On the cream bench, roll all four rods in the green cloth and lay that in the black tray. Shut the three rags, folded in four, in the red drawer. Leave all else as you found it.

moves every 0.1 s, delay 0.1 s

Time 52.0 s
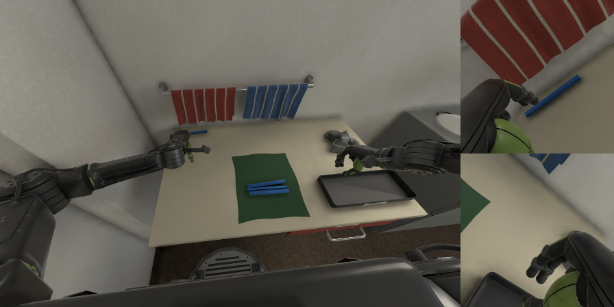C551 R606616329500600500490500600021t515529624i524565626m506565626r490540566l479539560e626514253 L456625365495593537513537408096t525522619i521399626m504391625r488459574l478462566e396576284 E494550

Lt504502499i500496499r500499503
Lt503501499i500498499r500499503l500499503
L500499499t503501499i500497499r500499503e502512495
Lt504502499i500496499r500499503l500499503e504523490
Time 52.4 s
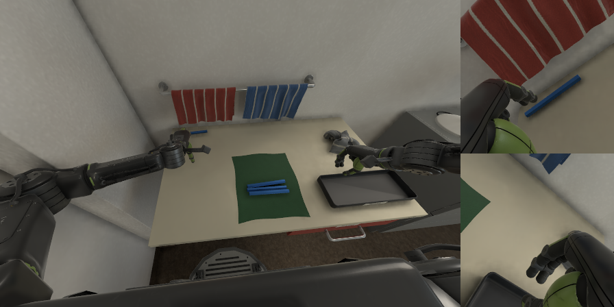C551 R606616329500600500490500600021t515529624i524565626m506565626r490540566l479539560e626514253 L456625365495593537513537408096t529524618i521396625m504391625r488458578l478461569e396576285 E494550

Lt502500500i500497499r500499503l500499503e505527488
L498499499501500501500t502500500i500497499r500499503e507527488
Lt504502498r500498503l500499503e509527487
Lt505502498r500498503l500499503e511527487
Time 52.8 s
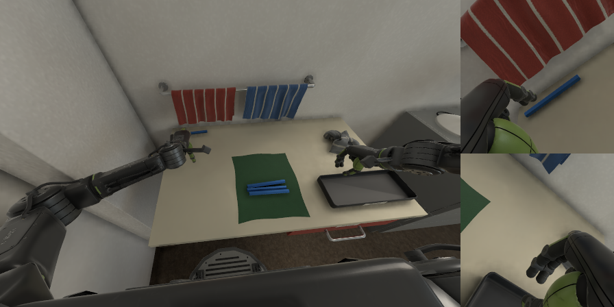C551 R606616329500600500491500600021t515529624i524565626m506565626r490540566l479539560e626515253 L456625365494593537513537408096t533523618i521394624m504390625r488457582l478460573e398587280 E494550

Lt504502498r500498503e512526487
Lr500498503l500499503e514526487
Lt501501499r500498503l500498503e517526487
L499500499t501500500r500498503e514520490
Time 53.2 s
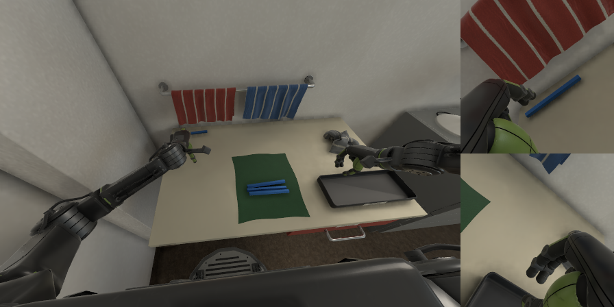C551 R606616329500600500490500600021t515529624i524565626m506565626r490540566l479539560e626515253 L456626365494593537513537408096t538526616i521391623m504390625r488455585l477459576e403599274 E494550

Lt502500500r500498503l500498503e507509495
Lr500498503l500498503
Lr500498503
Lt503500499r500498503l500498502
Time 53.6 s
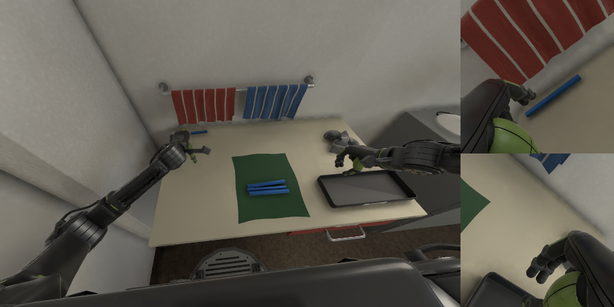C551 R606616329500600500490500600021t515529624i524565626m506565626r490540566l479539560e626515253 L456626365494593537513538408096t540526616i521391623m504390625r488452589l478456580e407604271 E494550

Lt504500499r500498503l499498502
Lt507496500i501497499m500499500
Lt520476503i504487493m500490498r501495507l499498503
Lt536432492i508477486m501472491r500474523l496491512
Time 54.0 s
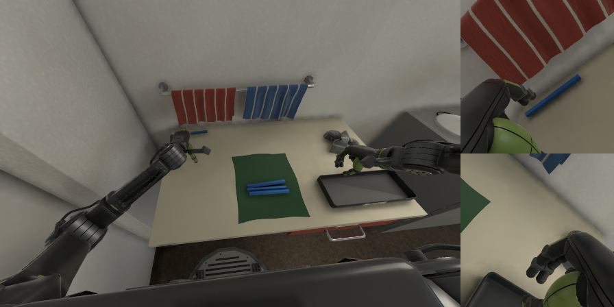C551 R606616329500600500490500600021t515529624i524565626m506565626r490540566l479539560e626515253 L456626365494593537513538408096t544525615i521391623m504390625r488450593l477454583e407604271 E494550

Lt528405477i511470477m501463482r496434522l487469521
Lt509414472i510473475m501467478r490416501l477436507
Lm501479481r489433483l476434488
Lt490478491r492467480l486457482
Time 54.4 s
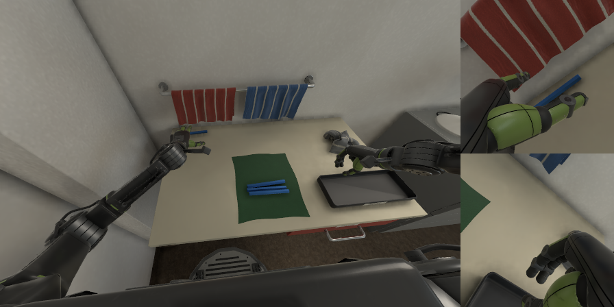C551 R606616329500600500490500600021t515529624i524565626m506565626r490540566l479539560e626515253 L456626365494593537513538408066t581438598i532361602m505354609r485389619l464423605e407604271 E494550

Lt492490496r497487486l497482485
Lt495494497r499493492l501494493
Li498498497m499502503r502498498l502497497
Li496503504m498504505r505504504l504502504
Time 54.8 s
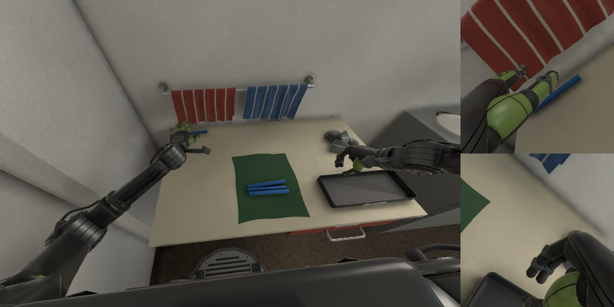C551 R606616329500600500490500600021t515529624i524565626m506565626r490540566l479539560e626515253 L456626365494593537513538408049t570414588i534357597m506344598r477354595l451378585e407604271 E494550

Li496503504r505503505l504502504
Li496503504m499504505r505504504l504502504
Li496504504m500504505r503504504l504503504
Li496504504m500504505r502504504l504503504
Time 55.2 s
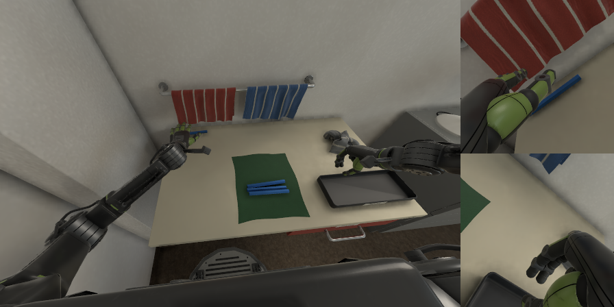C551 R606616329500600500490500600021t515529624i524565626m506565626r490540566l479539560e626515253 L456626365494593537513538408044t569412587i530361602m504348603r483356599l455380588e407604271 E494550

Li496503503m500504505r501504504l504503503
Li497502502m500504505r501504504l504503503
Lm500505504r501504504l504503503
Li499502502m500505504r501505504l503501501
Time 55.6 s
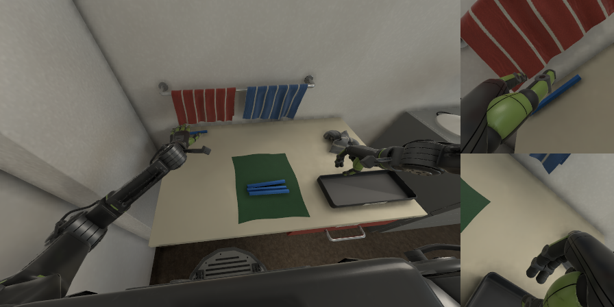C551 R606616329500600500490500600021t515529624i524565626m506565626r490540566l479539560e626515253 L456626365494593537513538408039t569412587i525364606m504353609r485362604l460384592e407604271 E494550

Li499502502m500503503r500505504l502501501
Li499502502m500499499r500505504l501501501
Li499504503m500498498r500505504l501501501
Li500504503r501505503l501501501
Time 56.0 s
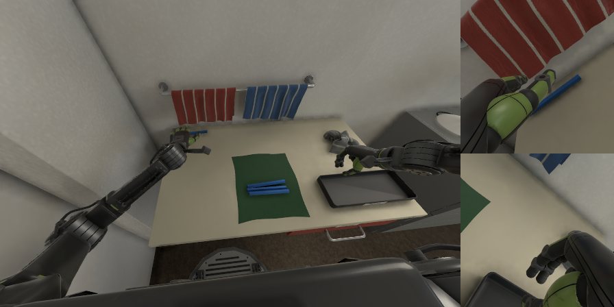C551 R606616329500600500490500600021t515529624i524565626m506565626r490540566l479539560e626515253 L456626365494593537513538408035t569412587i523367608m504359615r485368609l463385594e407604271 E494550

L500500499m500498498r501505503l501501501
L500503500i500502502m500498498r500505503l500501501
L501507502501499500500m500498498r500505503
L502510504r500505503
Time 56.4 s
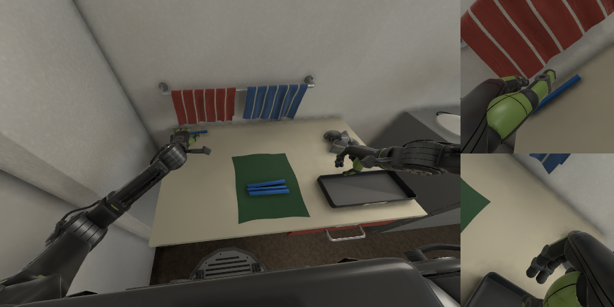C551 R606616329500600500490500600021t515529624i524565626m506565626r490540566l479539560e626515253 L456626365494593537513538408032t569412587i523371611m504361617r486374613l464386595e407604271 E494550

L502512506501500500500i500503502m500498498r500505503
L501513508502500500500i499504503m500498498r500505503l500499500
L501514510r501505503
L501513512m500498498
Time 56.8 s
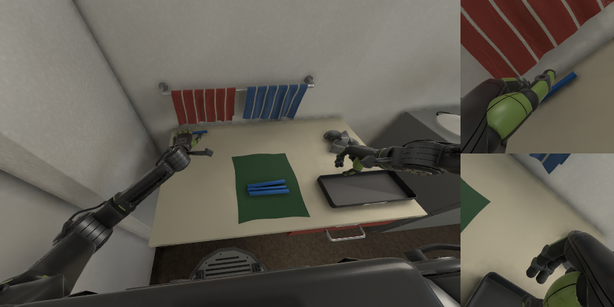C551 R606616329500600500490500600021t515529624i524565626m506565626r490540566l479539560e626515253 L457632368494592539514539409029t569412587i523374613m504364619r486380617l464386595e410606271 E494550

L500511513501500500500i500504502m500498498l500499499
L499509514i500504503r500501500
L498508514m500498498
L498505513i500502501
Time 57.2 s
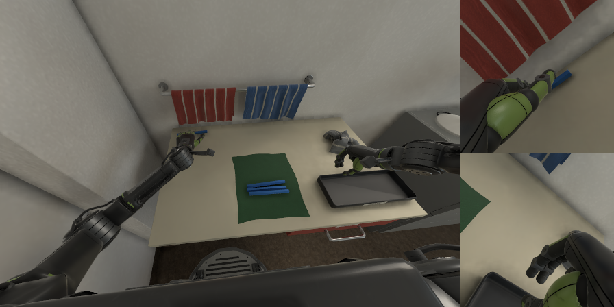C551 R606616329500600500490500600021t515529624i524565626m506565626r490540566l479539560e626515253 L457637374494592540514540409025t569412587i522378616m504366620r487384619l464387596e414607273 E494550

L498503510i500502501m500498498r500501500
L498502507i500502501m500498498
L499501503i500502501r500502500
L499499501i500502501m500498498
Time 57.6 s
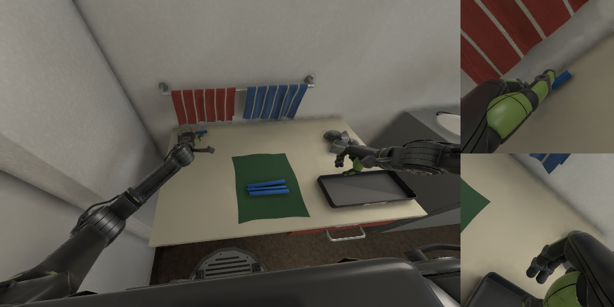C551 R606616329500600500490500600021t515529624i524565626m506565626r490540566l479539560e626515253 L457640379494592540514540409023t569412587i522381618m504368622r487385619l464387596e416606276 E494550

Li500502501
Li500502501m500497498
Li500502501m500497498
L499500500i500502501
L499501502i500502501
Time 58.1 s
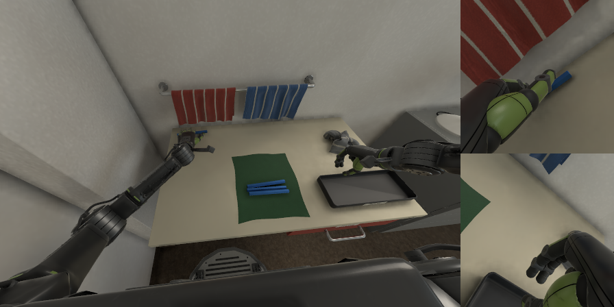C551 R606616329500600500490500600021t515529624i524565626m506565626r490540566l479539560e626515253 L457640380494591540514540410021t569412587i522384619m504369622r487386619l464387596e416606276 E494550

L499502504i500502501
L498504507501499500500i500502501
L498504510i500502501
L498503512i500502501
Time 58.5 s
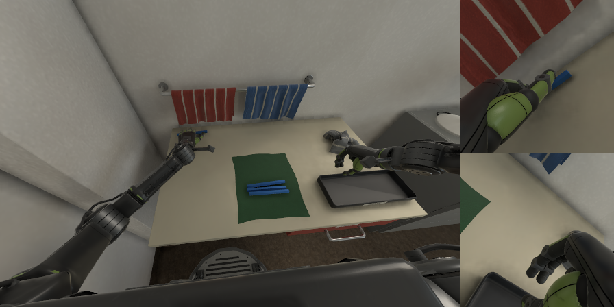C551 R606616329500600500490500600021t515529624i524565626m506565626r490540566l479539560e626515253 L457642382493591540514541410020t569412587i522386620m504369622r487386619l464386595e418606277 E494550

L498502513i500502501
L498501513i500502501e505493511
L498500512i500502501
L497499511i500502501
